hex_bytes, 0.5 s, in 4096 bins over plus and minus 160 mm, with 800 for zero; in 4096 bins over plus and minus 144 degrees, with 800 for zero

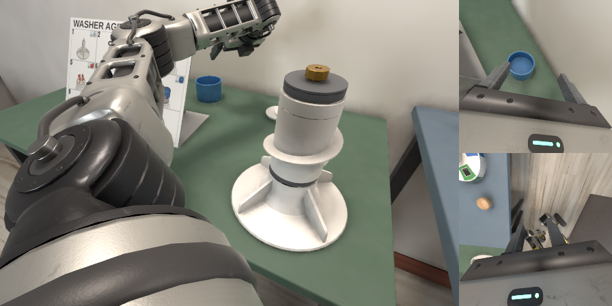R 404 178 -109, -1 100 -1, -10 -1 -100, 43. L -1 192 738, -37 60 70, 89 0 46, 98. Base. Head 63 38. Camera 362, 0 62 78, 100 0 0

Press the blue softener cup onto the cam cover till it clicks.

8008008008008008009B87BA5E5C2B8D3803762009800800800800800
